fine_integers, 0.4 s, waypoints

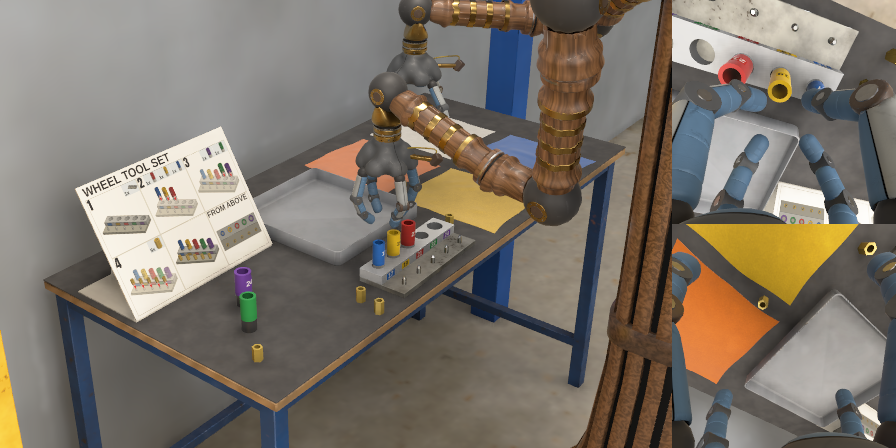R 694 -226 215, -1 0 -100, 9 100 0, 195, tips 0 -110 179, 109 0 179, 0 109 179, -109 0 179. L 534 101 144, 0 0 -100, -90 43 0, 56, tips 0 38 179, 37 0 178, 0 -38 179, -38 0 179. Base. Camera -614 1698 1166, 55 -69 -47, -78 -63 0
69409,-22587,21475,-1457,-31314,-16,19540,0,-10956,17894,10938,2,17899,0,10936,17900,-10937,2,17900,53400,10061,14380,16703,-26557,-2,5612,0,3768,17881,3726,18,17839,11,-3805,17898,-3753,35,17855,0,0,0

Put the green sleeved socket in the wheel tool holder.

70366,-23141,19651,-2473,-31298,-61,19540,0,-10955,17894,10935,2,17900,0,10935,17900,-10935,2,17900,55183,18908,14346,22043,-22387,-37,5566,0,3779,17881,3738,18,17834,10,-3781,17826,-3766,46,17851,-16,-15,0
